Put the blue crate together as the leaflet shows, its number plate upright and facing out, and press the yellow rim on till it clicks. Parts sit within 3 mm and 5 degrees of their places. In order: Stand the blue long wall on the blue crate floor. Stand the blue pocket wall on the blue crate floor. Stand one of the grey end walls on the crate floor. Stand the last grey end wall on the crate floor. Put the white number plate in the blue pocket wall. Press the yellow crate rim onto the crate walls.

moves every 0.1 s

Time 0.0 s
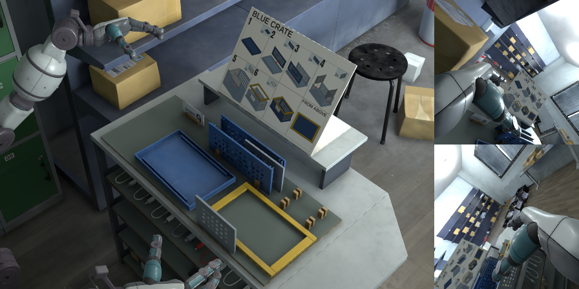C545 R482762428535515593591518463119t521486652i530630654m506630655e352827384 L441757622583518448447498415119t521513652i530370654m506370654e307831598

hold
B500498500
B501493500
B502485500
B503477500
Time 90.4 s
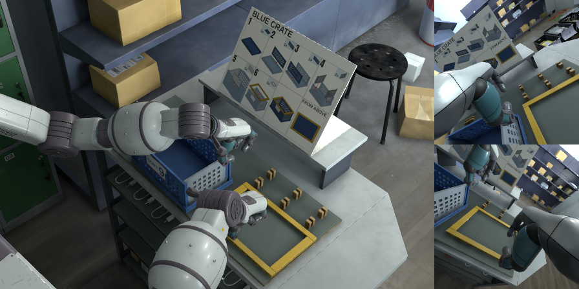C545 R520806478502600505573495568017t524531633i526583635m509555592e450746354 L515798537507599508426510433017t524469633i526418635m509446592e386783547

R524517477498500499500t500501500i500501500m500500501 L542526484497500502500t500499500i500501500m500500501e534460507
R518523483498500499500t500502500i500501500m500500501 L533532488497500501500t500499501i500498501m500500501e526466506
R512525488 L526535491497500501500t500499500i500499500e520474503
R506526493 L516538494e513481504
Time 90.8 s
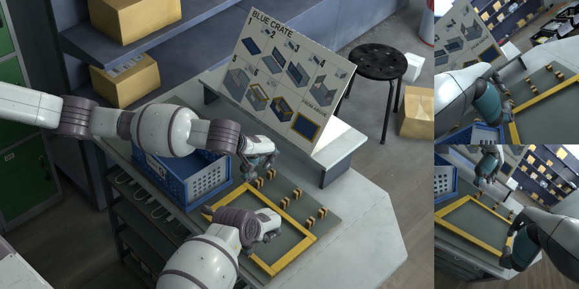C545 R527813471503600503573496568016t524533633i526583635m509555593e450746353 L528808531503600505426505433015t524467633i526418635m509446593e399768549

R503523497 L510536497e508486506
R501517500 L504528500e504489509
R500513500 L501521502e502492509
R500506500 L499512502e500496507
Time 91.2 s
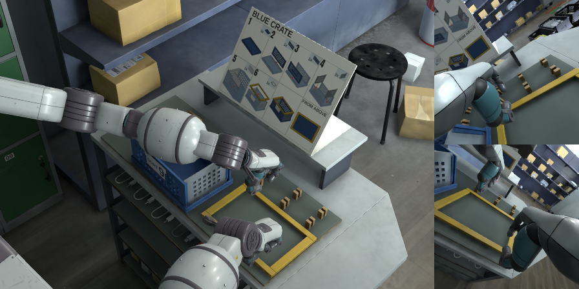C545 R529822469503600503573496568016t524533633i526583635m509555593e449749354 L532821530503600504426505433015t524467633i526417635m509446593e402763551

hold
hold
hold
hold
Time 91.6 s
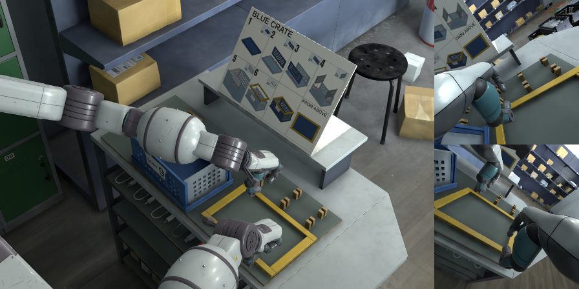C545 R529822469503600503573496568016t524533633i526583635m509555593e449749354 L532822530503600504426505433015t524467633i526417635m509446593e402762552

R500508501 L499508500e501497503
R501516501 L499516500499500500500e502494504
R500525500 L499525500e504492505
R501527499 L499528500e505490503
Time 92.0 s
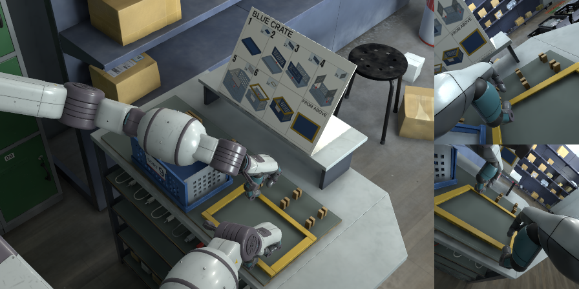C545 R529827470503600503573496568016t524533633i526583635m509555593e448751355 L531828530503600503426504433015t524467633i526417635m509446593e402760553

R500527500 L499527500e505491502
R501520500500501499500 L500520500e505491500
R500514500 L500514500e504493499
R500510500 L500509500e503494500
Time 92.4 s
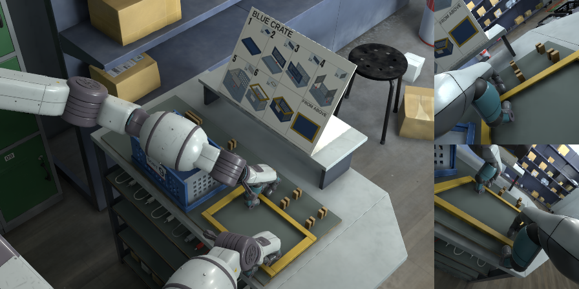C545 R529837469503600503574496567016t524533633i526583635m509555593e447755357 L531837530503600503426504432015t524467633i526417635m509446593e404757553

hold
L499504500
hold
Rt500499501 Lt500501502
hold
Rt500502501i500497500 Lt500498501i500503500
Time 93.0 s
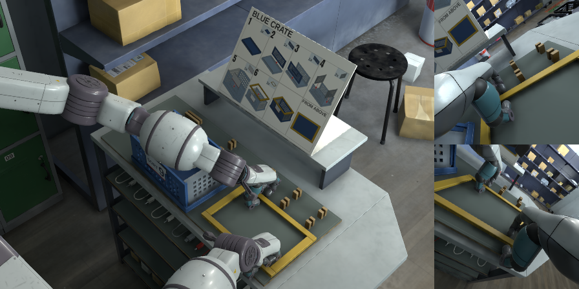C545 R529837469504600503574495567015t524534633i526583635m509555593e447756357 L531837530503600502426504432014t524466633i526417635m509446593e405756553

Rt500504501i500495501 L500502500t500496501i500504501
Ri500495500 L500501501i500504501
Ri500495500 Li500505500
R501502501i501495500 L501502501t500498500i501505500
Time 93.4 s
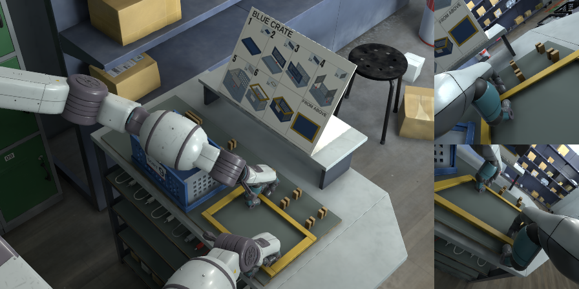C545 R529837469504600503574496567010t524536633i526578635m509555593e447756357 L531837530503600502426504432009t524463633i526421636m509446593e405756553

Rt500502500i500495500 Lt500498500i501505500
Rt500503500i500501500 Lt500498500i501505500
Lt500497500i500505500
Rt501504500 Lt500496500i500501500
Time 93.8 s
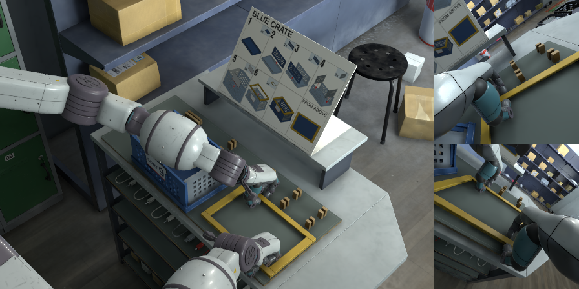C545 R529837469504600503574495567007t524539633i526577635m509555593e447756357 L531837530503600502426504432005t524461634i527427636m509446593e405756553

Lt500500499i500501499
Rt500500499i500498499 L500502500t501498498i501503498m500500497
Rt501502499i501496499m500500497 Lm500501496
Rm500499496 Lt500497499i500504499
Li500504499m500500496
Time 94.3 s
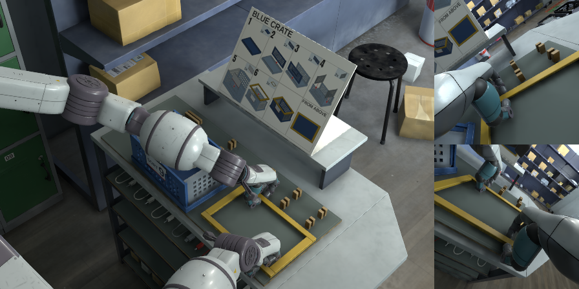C545 R529837469504600503574495567005t524539633i527574635m509554591e447756357 L531837530503600503426504432004t524461632i527427635m509446589e405756553

Rt501503499i500498499m500500496 Lm500500496
Rm500500496 Lm500500496
Rt500503499i500498499m500500496 Lm500500496
R500500500m500500496 L500500500
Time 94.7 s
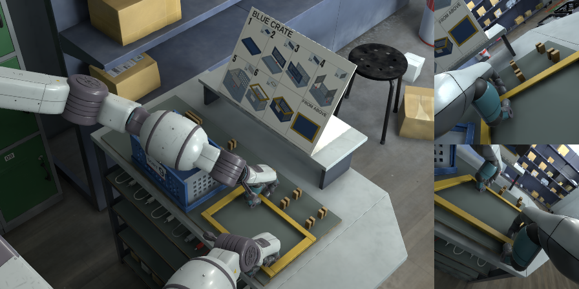C545 R529838469504600503574495567004t524540632i527574634m509554586e447756357 L531837530503600503426504432004t524461633i527427635m509446585e405756553

R500496500m500500496 L500496500m500499497
R501491500 L500491500
R501483500i500498500m500501497 L500484500
R499477500 L500478500
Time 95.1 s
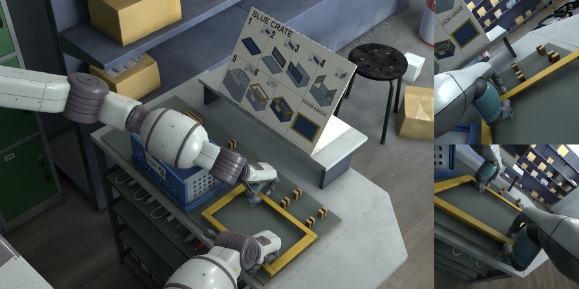C545 R529834469504600503574495567004t524540632i527574635m509554582e448754356 L531834530503600503426504432004t524461633i527428635m509445582e405755555

R499468500t500503499i500497499 L500468500e502486512
R499460500t501504499 L500459500e503482514
R500454500 L500453500e503480514
R499453500 L499453500e503481513
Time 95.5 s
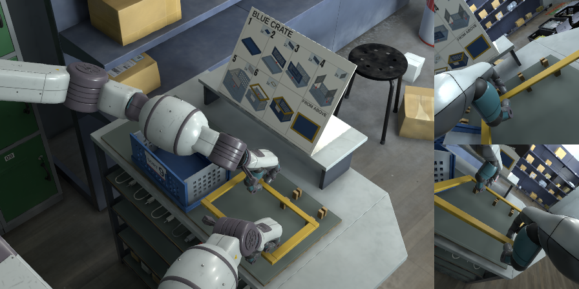C545 R529819470504600503574495567004t524540633i527574635m509555581e449748353 L531819530504600503426505432004t524461633i527428635m509445582e405749560

R498453501 L498453501e502481514
R494456505 L495455505e500482518
R481470517 L482468517e489489530
R468484531 L469484531e476497542
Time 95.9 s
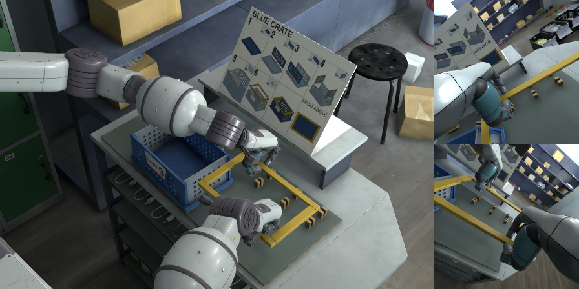C545 R527803471504600503574495567004t524541633i527574635m509555580e450742351 L530803531504600503426505433004t524461633i527428635m509445582e404742568

R459495540500501500500 L461496540e467503548
R458498542 L459498542500501500500e464503548
R458500541501501500500 L459500541e463502546
R458500539 L459500540501501501500e462501543
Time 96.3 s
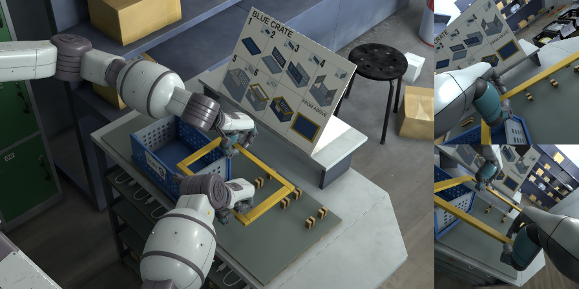C545 R511801486504600504575495566004t524540633i527574635m509555580e452749358 L514800546504600503426506433004t524461633i527428635m509445582e389743587

R458501538 L459500539e461500540
R458500539500500500500 L459499540501501501500e459499538
R458500540500501500500 L460499542e457497536
R458500541501501500500 L459499542e456496534
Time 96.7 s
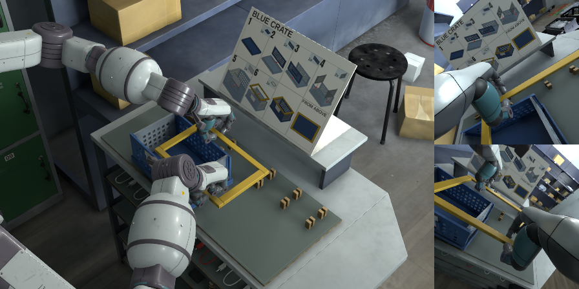C545 R492801503504600505575494566004t524541633i527574635m509555580e453759369 L496799563504600505425507434004t524461633i527428635m509445582e373743602

R458500540 L459499541500501501500e454495532
R458500539 L459500540e454495530
R462501535500501500500 L463502537e457495525
R467505531 L468505532500500501500e463496520
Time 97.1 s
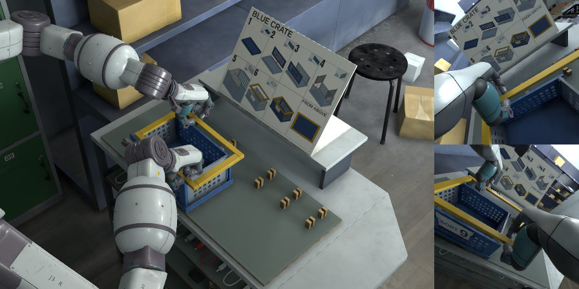C545 R477801517504600506576493565004t524541633i527574635m509555580e453769384 L481799577504600505424507435004t524461633i527428635m509445582e354741614

R479508521 L479508522e475498512
R489511511 L489511512
R497508502
R499504500 L500503500501500500500
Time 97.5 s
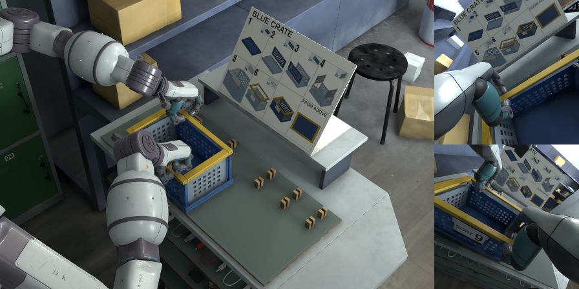C545 R469804524504600505576493565004t524541633i527574635m509555580e452774391 L473802584504600505424506435004t524461633i527428635m509445582e347741617

L500500500
hold
hold
hold
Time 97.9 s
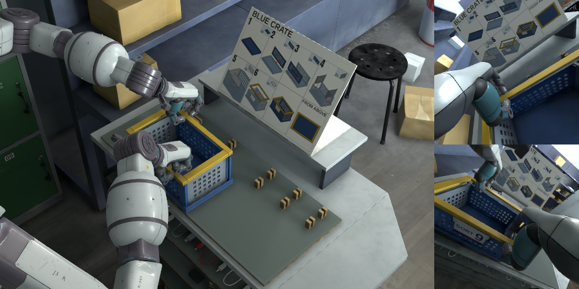C545 R469805524504600505576493565004t524541633i527574635m509555580e452774391 L473803584504600506424507435004t524461633i527428635m509445582e347741617

R501502499501500501500 L501501500500500501500
R502504500501500502500 L502502501500500502500
R502505500501500502500 L502503501500500502500
R501505501501500502500 L501503502501500502500
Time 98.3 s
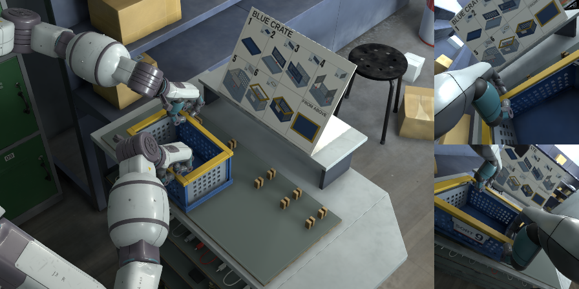C545 R469806525502600506576494565004t524541633i527574635m509555580e452774390 L474803584502600506424506435004t524461633i527428635m509445582e348741616

R501505500 L500505501
R501505500 L500505501
R501504500t499503499 L501504501
R501502501e502497500 L502502502
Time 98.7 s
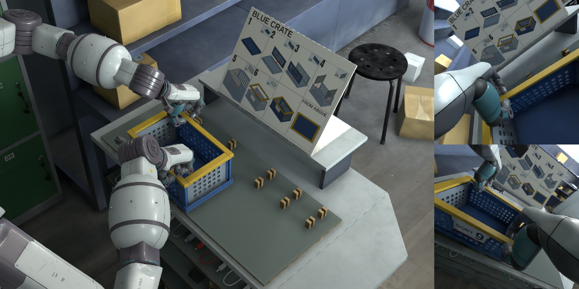C545 R469808525501600507576495564004t524541633i527574635m509555580e451775390 L474805585501600507424505435004t524461633i527428635m509445582e349742616

R502500502 L502500502
R503500502500500501500 L502500502499500501500
R501501501499500502500 L501502501
R500500500499500502500 L501503501498500502500
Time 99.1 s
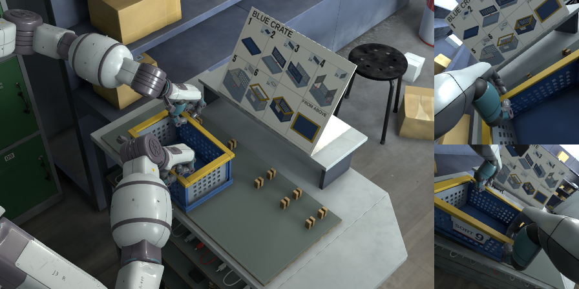C545 R470808526500600506576496564004t524541633i527574635m509555580e452774391 L474806585500600506424504435004t524461633i527428635m509445582e350742616

R499499500 L499503501
R499499501 L499501502
R498499502 L498500502
R498500502499500500500 L498500503
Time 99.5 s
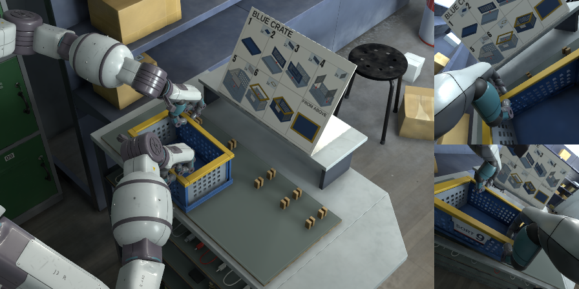C545 R470808526499600506576497564004t524541633i527574635m509555580e452774392 L474806586499600505424502435004t524461633i527428635m509445582e349742616

L498501502
R500501500499500499500 L499502501499500499500
L500503500
R499501500499499499500 L500503500499500499500
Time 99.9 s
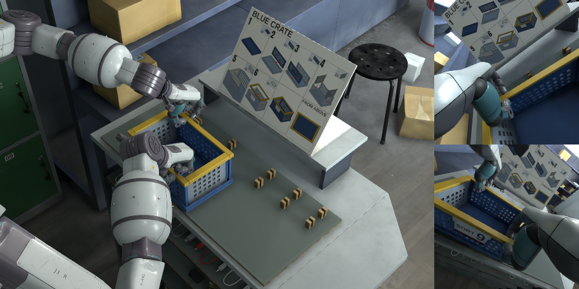C545 R469808526500600504576497564004t523541633i527574635m509555580e452774393 L473807586499600504424502435004t524461633i527428635m509445582e348743616

hold
hold
hold
R500502499t501505498i501494497m500500501 L500502500t500494498i501505498
R500503499t501508497i502491496 L500503501t501490496i502508496m500500499
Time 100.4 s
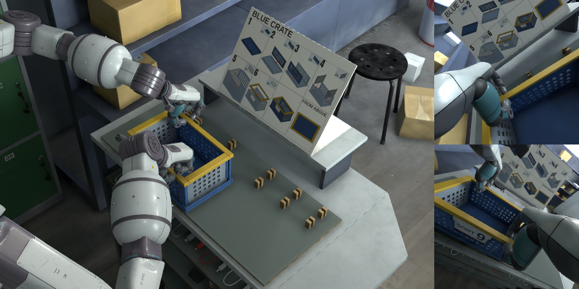C545 R469808526500600504576497565003t524541632i527574635m509555581e452774393 L473808586500600504424503435004t524461633i527428635m509445582e348743616

R500505500t501509497i502490496m500500499 L500505501t501489496i502509496m500499498
R500506500t501509497 L500506501t501489496i502509496
R500508500 L500507500m500499498
R500509500m500501499 L500508500
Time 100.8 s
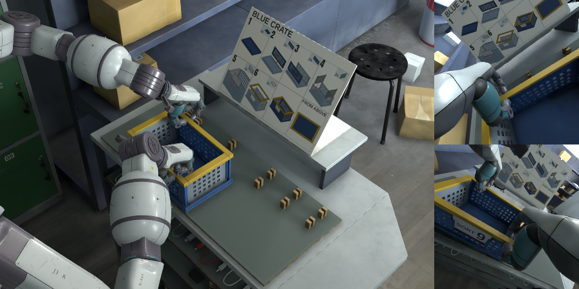C545 R469809526501600504576497565002t524542632i527573634m509555580e452774393 L473808586500600504424503435004t524460632i528429635m509444580e348743616

L500509500
R501508500
hold
hold
R501504500 L501504501
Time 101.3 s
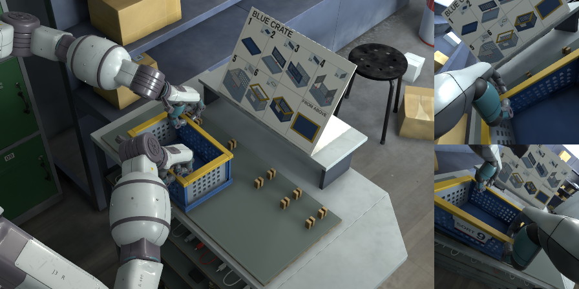C545 R469809526500600504576497565002t524542631i527573634m509556579e452774392 L473808586501600504424503435004t524460632i528428635m509444579e348744615

R501501500 L500500501e500496502
R501499500 L500498501
R501497500 L501496501
R500496500 L501495501
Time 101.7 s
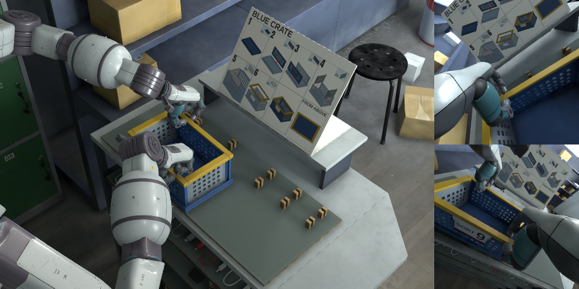C545 R469809526500600504576497565003t524542633i527573635m509556579e452774393 L473808586500600504424503435004t524460633i528428635m509444579e348743616

R500495500 L500494501
R500495500 L500494500
L500494500
R499498499
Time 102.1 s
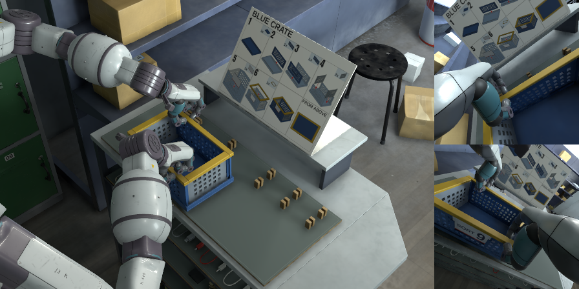C545 R469807526500600504576497565003t524542633i527573635m509556579e453774393 L473806586500600504424503435004t524460633i528429636m509444579e348742616

hold
hold
R499501500 L500501500
R499502499 L500502500
R499503499 L499503500
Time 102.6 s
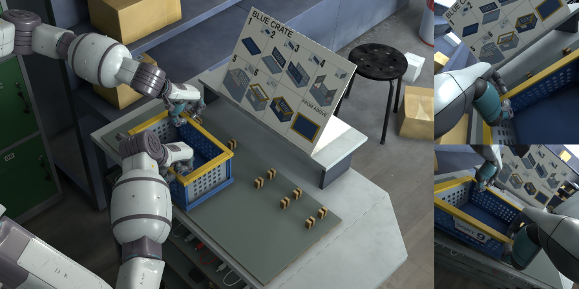C545 R469808526500600504576497565003t524542633i527573635m509556579e452774393 L474807586500600504424503435004t524460633i528429636m509444579e348742616

R500502499
L499500500
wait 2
Rt501505498i501495498 Lt500494498i500505498
Rt500500501i500499500 Lt500501500i500501500
Rt500499500i500501500 Li500499500
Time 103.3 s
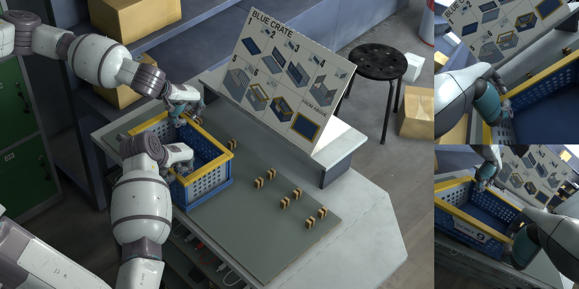C545 R469808526500600504576497565004t524541634i527574636m509556579e452774393 L474807586500600504424503435005t524462634i528428636m509444579e348743616

hold
Rt500499499i500501499 Lt500500499i500499499
Rt500498499 Lt500501499i500499499
Rt500495500i499505500m500500501 Lt500505500i500495499m500500501
Rt500492500i498509499m500499506 Lt500509500i499489499m500501506
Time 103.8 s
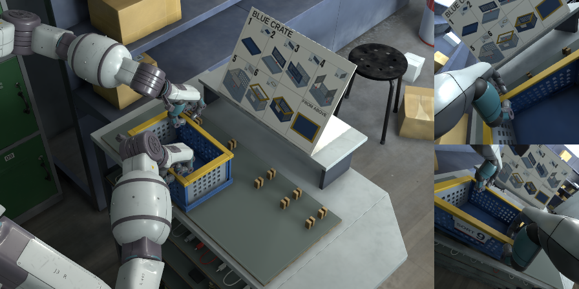C545 R469808526500600504576497565010t524537633i527578635m509556580e452774393 L473807586500600504424503435011t524465633i528424635m509444579e348742616

Rt500490502i498512500m500498509 Lt500510501i498488500m500502509
Rt500494501i499507500m500498509 Lt500505500m500502509
Rt500497500m500500507 Lt500501500m500500507
Rm500500505 Lt500498500i499499500m500500505
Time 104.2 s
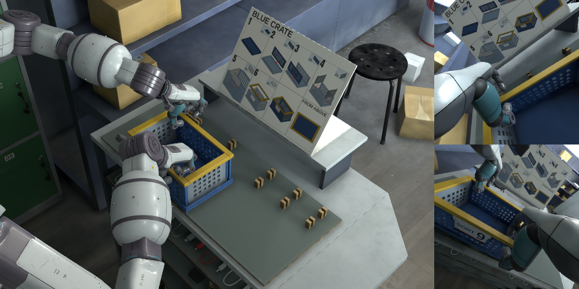C545 R469809526500600504576497565021t524530634i525587635m509554590e452774393 L473807586500600504424503435021t524471634i526414635m509446590e348742616

Lt500499500
hold
R500499500
hold
Lm500500501
hold
R500498500 L500498500
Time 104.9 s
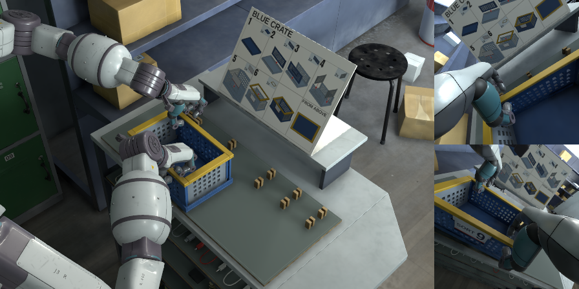C545 R469808526500600504576497565021t524530633i525587635m509554592e452774393 L473807586500600504424502435020t524471634i525414635m509446593e348742616

R500495500 L500494500
R500487500 L500486500
R500477500 L500477500
R498468498e511488504 L498468498e500484506
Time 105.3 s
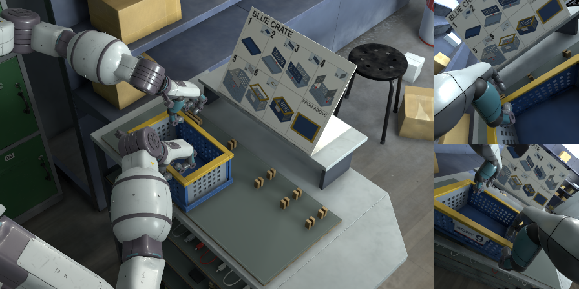C545 R469803526500600504576497565021t524530633i525587635m509554592e453773393 L473802586500600504424503435021t524471634i525414635m509446593e348741617

R493462495e512486503 L494462495e499481507
R487459489e510486499 L487459490e497482508
R479460483e507488495 L480460483e494485507
R475464479e506489493 L475464479e493487507
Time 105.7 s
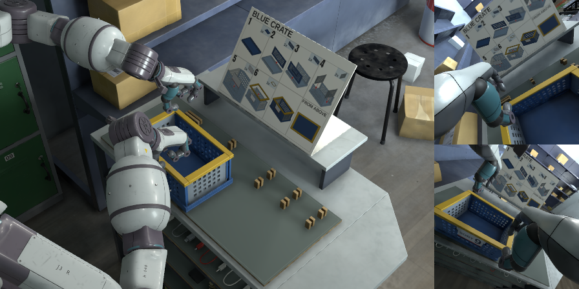C545 R466790523501600504576497565021t524530633i525587635m509554592e457768393 L470789584500600504424503435021t524471634i525414635m509446593e346734620

R475469480e505490494 L475468480e494488506
R480476483 L480475483499500501500
R487483489 L487482489
R493491494 L493491494
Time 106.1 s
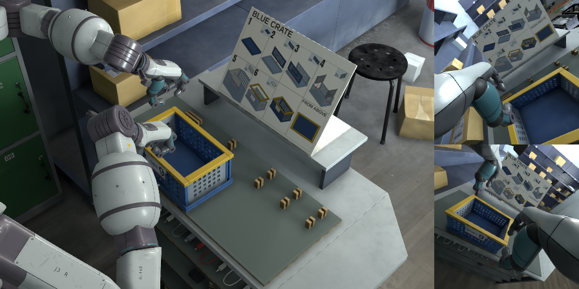C545 R457778516501600505576496565021t524530633i525587635m509554592e459765390 L461776576501600504424503435021t524471634i525414635m509446593e344730622

R497496498
hold
hold
hold
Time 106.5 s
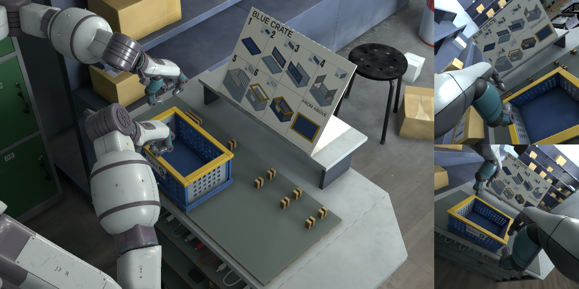C545 R456776515500600504576497565021t524530633i525587635m509554592e459764390 L460775575500600503424502435021t524471634i525414635m509446593e344730622

hold
hold
hold
hold
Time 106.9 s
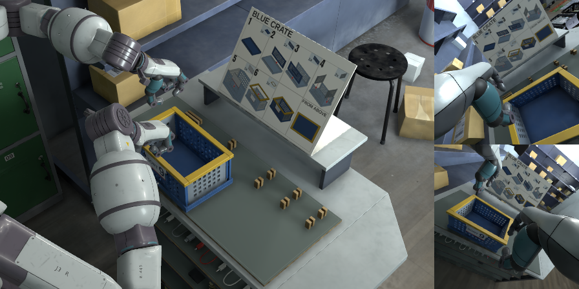C545 R456776515500600504576497565021t524530633i525587635m509554592e459764390 L460775575500600503424502435021t524471634i525414635m509446593e344730622

hold
hold
hold
hold
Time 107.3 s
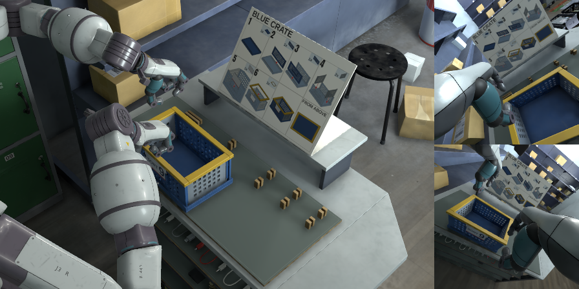C545 R456776515500600504576497565021t524530633i525587635m509554592e459764390 L460775575500600503424502435021t524471634i525414635m509446593e344730622

done
